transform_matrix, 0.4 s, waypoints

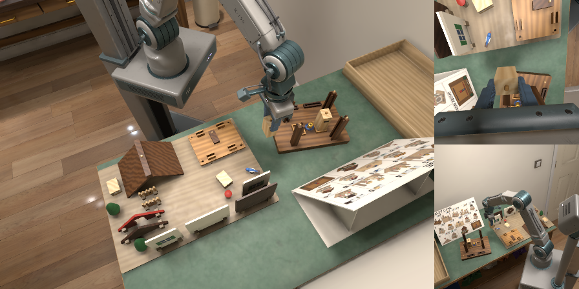R 520 -184 200, 1 -1 -100, -67 74 -1, 37. Base. Camera 583 -628 841, -24 43 -87, 92 39 -6
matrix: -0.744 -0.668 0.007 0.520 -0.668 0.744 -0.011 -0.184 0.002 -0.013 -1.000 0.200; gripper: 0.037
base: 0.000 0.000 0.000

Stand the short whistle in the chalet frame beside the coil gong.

matrix: -0.842 -0.540 0.006 0.586 -0.540 0.842 -0.008 -0.090 0.000 -0.010 -1.000 0.218; gripper: 0.000
